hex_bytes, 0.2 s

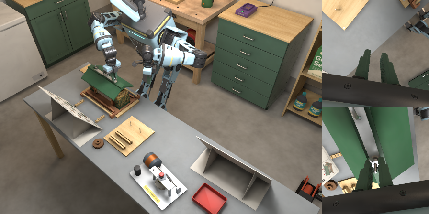R -349 1199 1448, 0 100 0, 74 0 68, 12. L -101 1123 1326, 0 100 -1, 18 0 98, 20. Base. Camera 1440, -2 72 70, 100 3 0

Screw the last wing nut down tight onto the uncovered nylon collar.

800800800808800654988800800800800800800D12800800800
